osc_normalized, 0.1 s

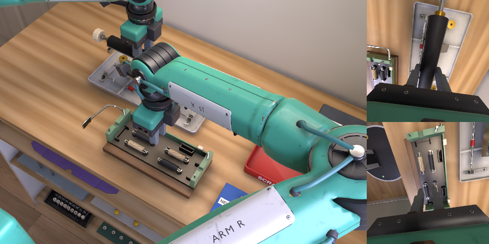R 487 -124 123, -1 0 -100, 100 1 -1, 19. L 666 35 133, -1 0 -100, 100 1 -1, 35. Base. Camera 102 -382 812, 52 27 -81, 51 -86 5

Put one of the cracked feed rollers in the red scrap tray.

[-0.019, 0.099, -0.059, 0.000, 0.000, 0.000, 0.66, 0.000, 0.000, 0.000, 0.000, 0.000, 0.000, 1.00, 0.000, 0.000, 0.000]
